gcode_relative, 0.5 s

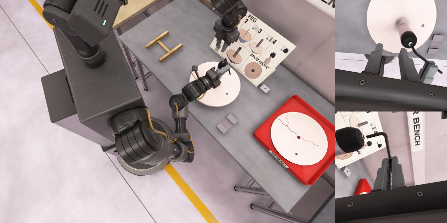R 557 -51 318, 98 20 -1, 1 0 100, 5. L 575 52 348, 0 0 -100, 14 -99 0, 30. Base. Camera 124 -399 1086, 11 33 -94, 91 -41 -3

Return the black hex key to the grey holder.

T1 G91 G1 X-27.6 Y-47.2 Z-41.3 A15.3 B6.6 C0.5 S0.4
T2 G91 G1 X-2.5 Y2.1 Z0.7 A0.0 B0.0 C0.0 S69.9
